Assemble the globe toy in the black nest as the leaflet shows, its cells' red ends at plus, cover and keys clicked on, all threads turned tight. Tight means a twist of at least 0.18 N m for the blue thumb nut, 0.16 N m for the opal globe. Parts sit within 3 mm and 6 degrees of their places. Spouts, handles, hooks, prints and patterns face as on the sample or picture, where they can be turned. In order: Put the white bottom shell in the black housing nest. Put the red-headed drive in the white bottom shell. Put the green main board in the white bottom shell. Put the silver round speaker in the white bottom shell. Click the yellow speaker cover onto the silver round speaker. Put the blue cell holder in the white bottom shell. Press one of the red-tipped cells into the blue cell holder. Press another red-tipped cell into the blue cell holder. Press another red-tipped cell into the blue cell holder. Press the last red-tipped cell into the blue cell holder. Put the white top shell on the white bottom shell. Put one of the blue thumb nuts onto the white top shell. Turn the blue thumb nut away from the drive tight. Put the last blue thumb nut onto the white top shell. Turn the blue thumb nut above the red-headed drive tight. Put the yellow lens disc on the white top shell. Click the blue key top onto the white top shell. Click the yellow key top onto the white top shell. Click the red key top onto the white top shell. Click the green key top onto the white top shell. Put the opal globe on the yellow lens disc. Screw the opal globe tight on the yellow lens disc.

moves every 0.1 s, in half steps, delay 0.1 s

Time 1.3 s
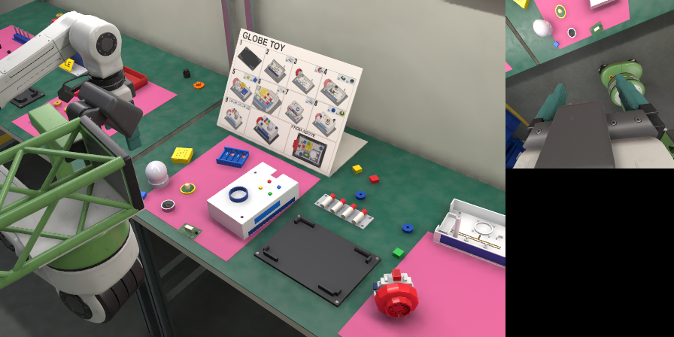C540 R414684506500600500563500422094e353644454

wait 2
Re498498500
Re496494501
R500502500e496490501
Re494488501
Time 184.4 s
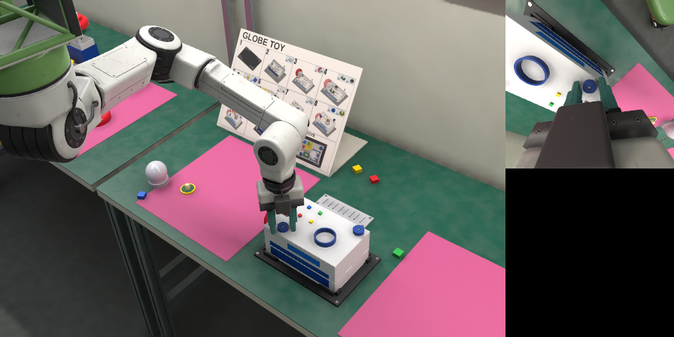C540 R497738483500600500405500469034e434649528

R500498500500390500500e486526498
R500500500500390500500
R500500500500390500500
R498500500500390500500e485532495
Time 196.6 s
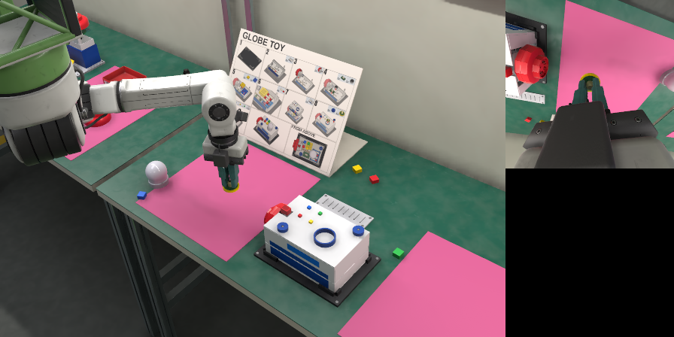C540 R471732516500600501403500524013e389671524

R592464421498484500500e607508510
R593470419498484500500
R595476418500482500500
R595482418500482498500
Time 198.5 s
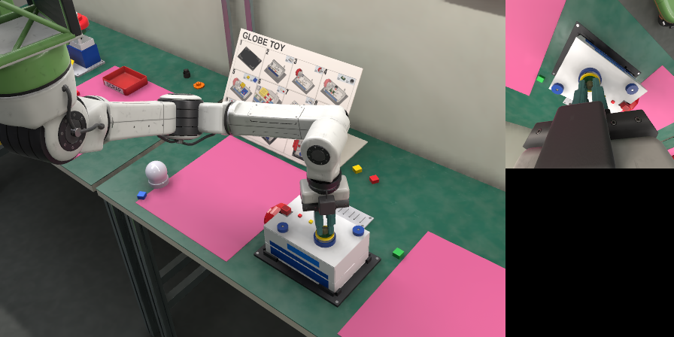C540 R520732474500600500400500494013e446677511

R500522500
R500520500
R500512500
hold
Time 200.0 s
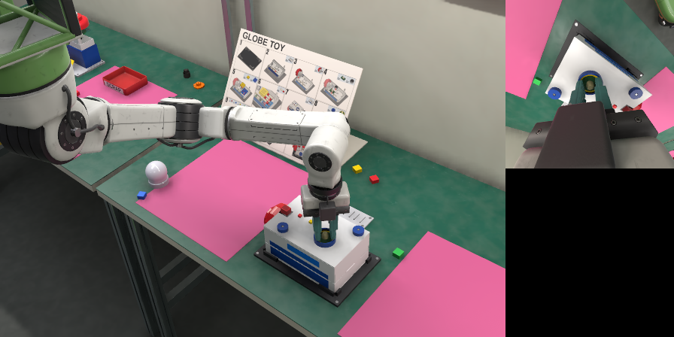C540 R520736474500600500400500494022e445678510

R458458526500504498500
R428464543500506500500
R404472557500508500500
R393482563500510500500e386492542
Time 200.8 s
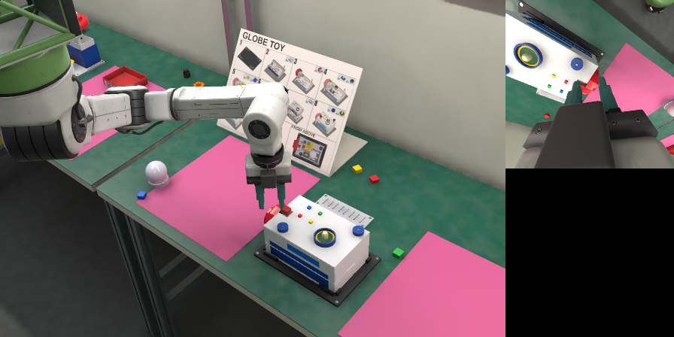C540 R486727494501600500400500503034e405676523

R388528566500510502500
R389534564500510500500
R391536564498508500500
R391536564498508500500
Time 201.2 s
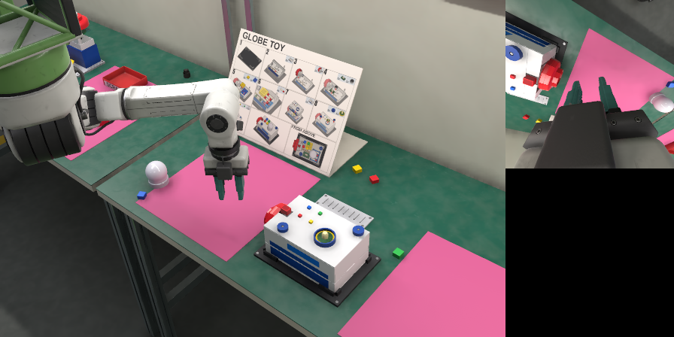C540 R462733508501600501401500511034e377673520

R391536564500510502500
R390536566500510502500
R390536566500508500500
R389536564500508500500
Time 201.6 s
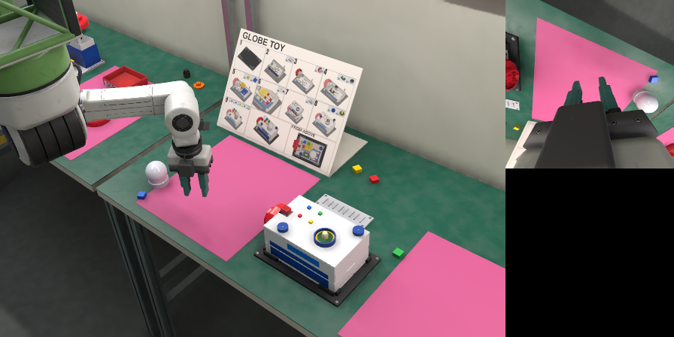C540 R442740520500600500401500517034e361670514

R391536564500508500500
R393536563500510500500
R395536563500510500500
R401536558502508500500
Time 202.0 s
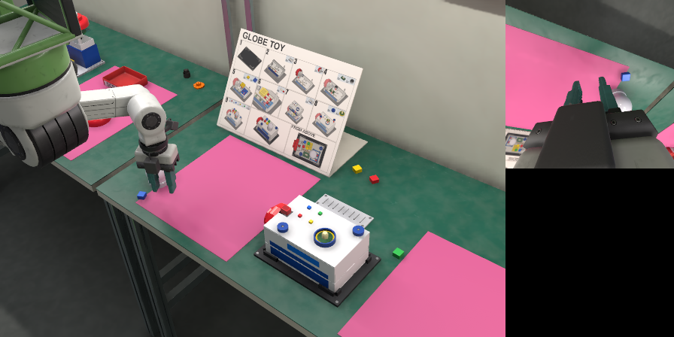C540 R417748535500600500403500523034e343664503

R424536544502506500500
R452534527
R480520514500502502500
hold
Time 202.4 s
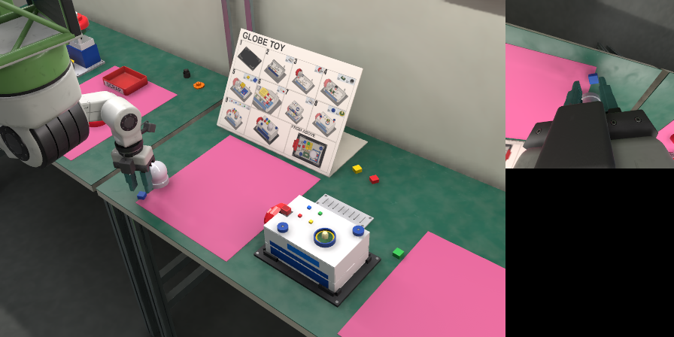C540 R403756544500600500404500527034e341665500

R500500500
hold
hold
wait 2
R500508500
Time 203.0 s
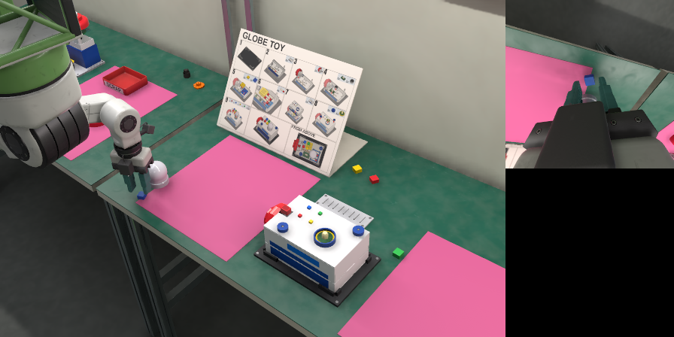C540 R402756544500600500404499527034e341665500

R500516500500500498500
R500524500
R500526500
R502520500
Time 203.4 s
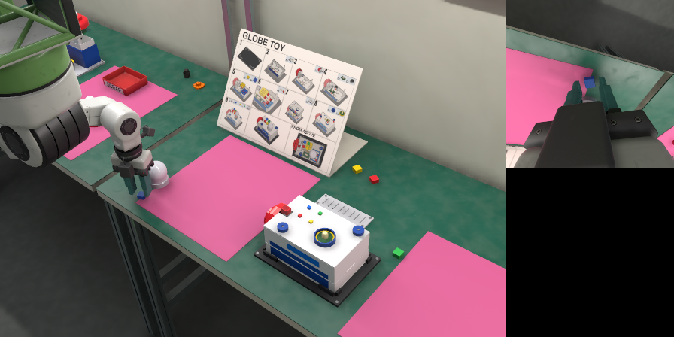C540 R402759544500600500404500527034e341667499

hold
hold
R498498500500500500475
hold
hold
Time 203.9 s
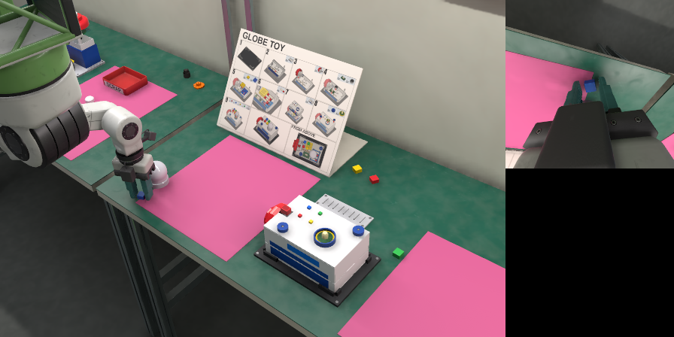C540 R403762544500600500404500527034e342668499

hold
hold
hold
hold
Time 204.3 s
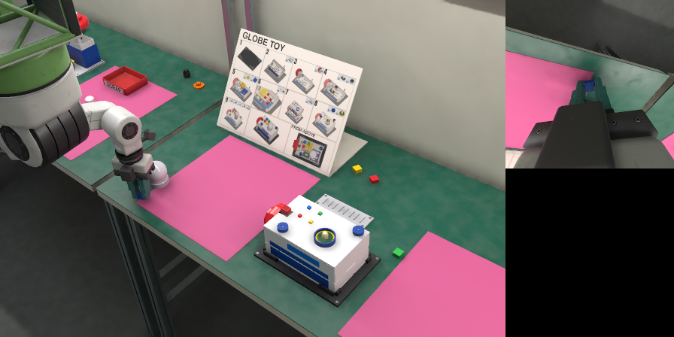C540 R402762544500600500404500527020e342668499

hold
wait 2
R506482497
R515466493500496500500
R544456482500488500500
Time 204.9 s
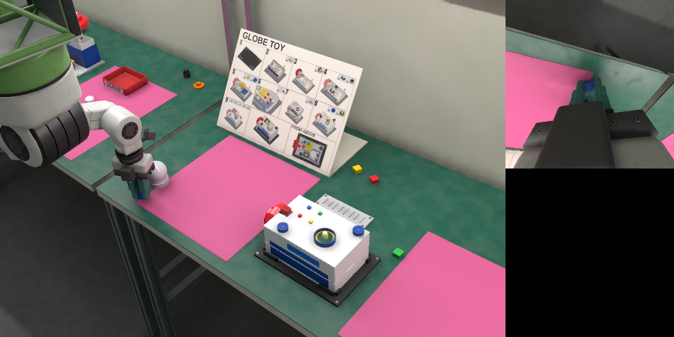C540 R403759544500600500404500527019e341667500

R574456471500478500500
R599456460500472500500
R610454456498468500500
R614454454498468500500
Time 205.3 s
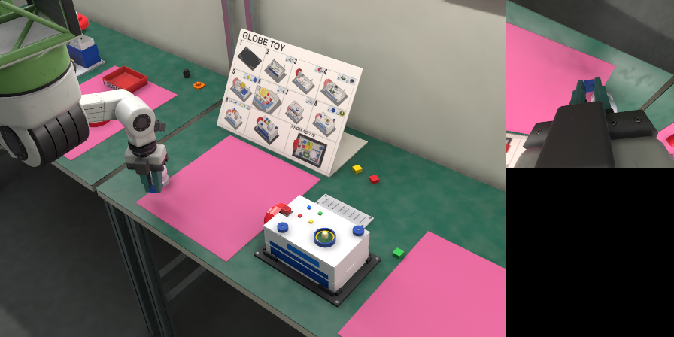C540 R416751538500600500401500514019e346667503

R614454454500468500500
R614454454500466500500
R614452454500466500500
R612454454500466500500
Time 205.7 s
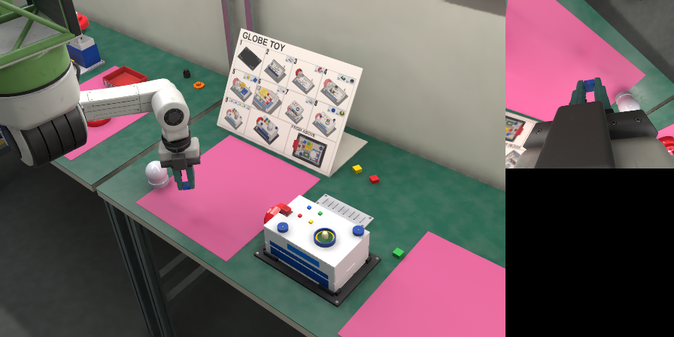C540 R443740528500600500401500487019e365672514

R612454454500466500500
R614454454500466500500
R616456453500468500500
R618468453500466500500
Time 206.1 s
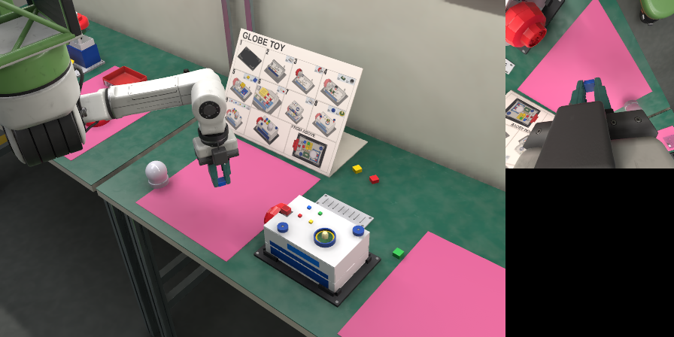C540 R467731518500600500407500464019e388676521

R618480453500466500500
R619492451500464500500e624508501
R619500451502464498500e623504493
R616514453502466498500
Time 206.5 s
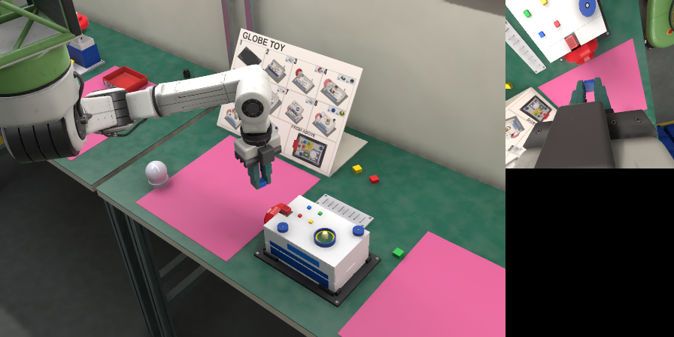C540 R492727508499600500419499441019e414677522

R607524459500470498500
R580534468500478498500
R548536481502486498500
R519524495
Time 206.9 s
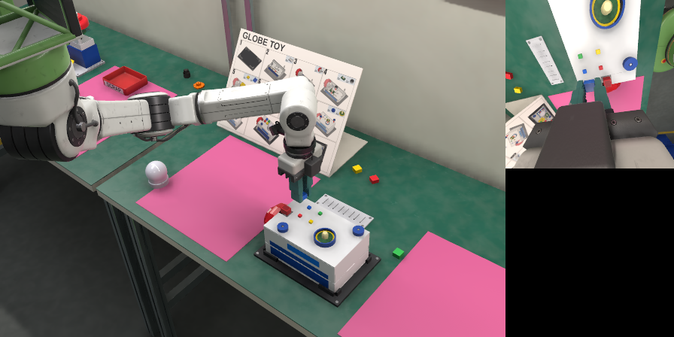C540 R510731500500600499431499428019e429679517

R506508499500498500500
R500500500
hold
hold
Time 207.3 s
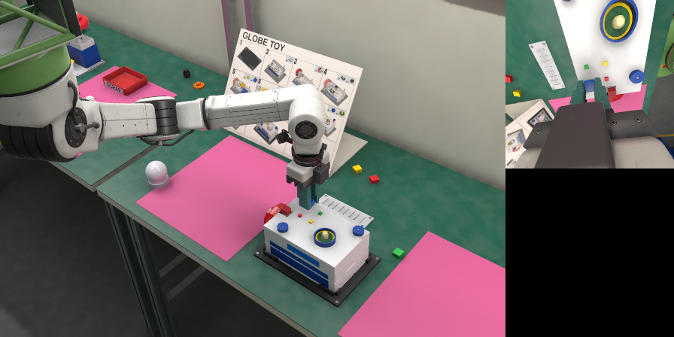C540 R513734499500600500433500426019e432680516

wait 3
R500502500
R498506500
R498514500
R500516500
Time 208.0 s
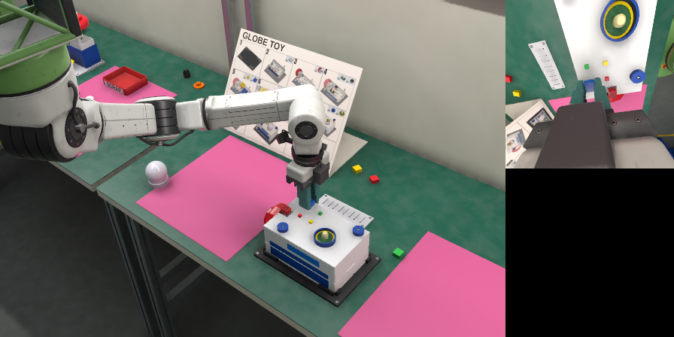C540 R512735499500600500433500426019e431681515

R500512500
hold
hold
R500512500
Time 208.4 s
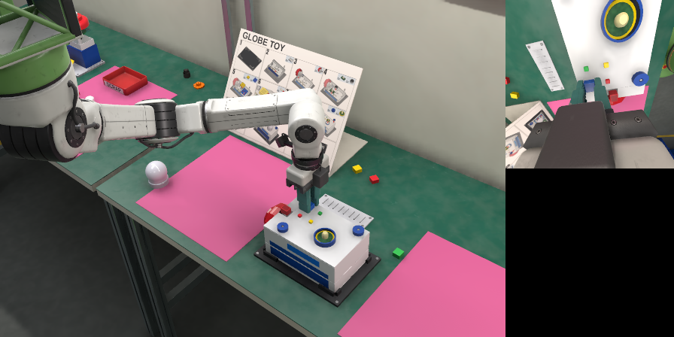C540 R513737499500600500433500426019e431682515

R500522500
R500522500
hold
R498522500
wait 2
R498512500
R498504500500500500510
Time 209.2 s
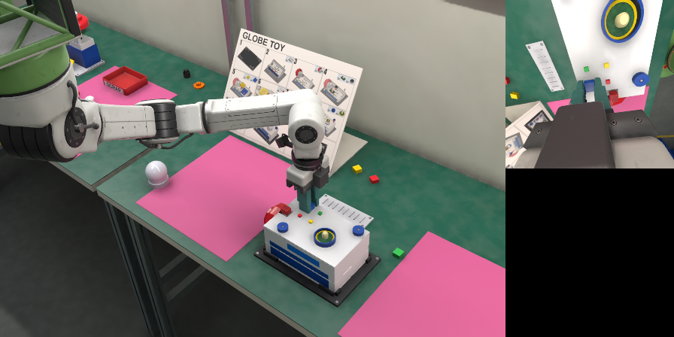C540 R513738499500600500433500426019e431682515

R498502500500500500505
hold
hold
hold
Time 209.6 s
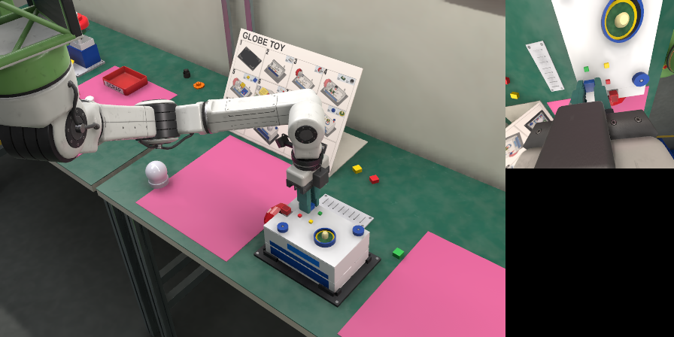C540 R512738499500600500433500426025e431682515

R500498500
hold
hold
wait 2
R500482500
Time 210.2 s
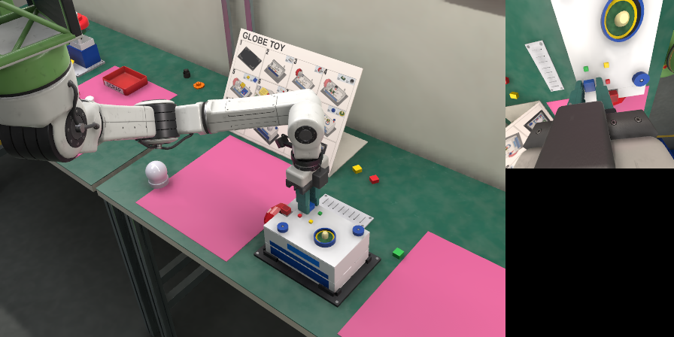C540 R512738499500600500433500426024e431682515

R497466507500494500510
R485456529502474500500e485482517
R471458556502452500500
R456466583504430499500
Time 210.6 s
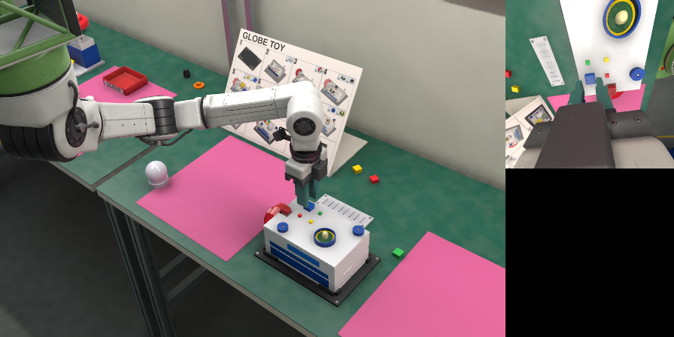C540 R510731503500600501442501418030e428679518

R447480601504416501500
R442494610504408501500
R442506610504406499500
R444518607506410499500e455510500
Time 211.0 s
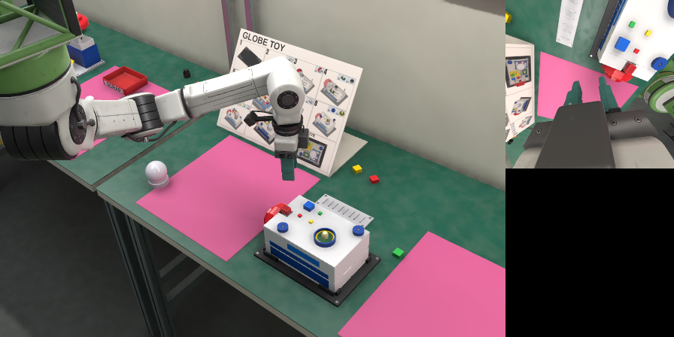C540 R500728524499600503500503400034e417681519

R448524598506418499500e463508498
R461522578506434499500e475508498
R473516554504454499500
R484508527504476499500
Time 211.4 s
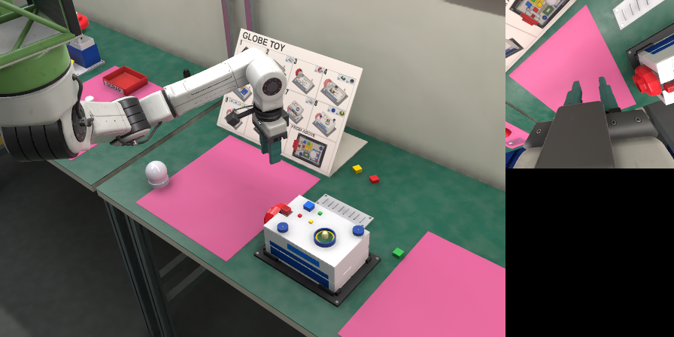C540 R491732542498600505548506412034e412683518

hold
R500500500
hold
hold
B501498500
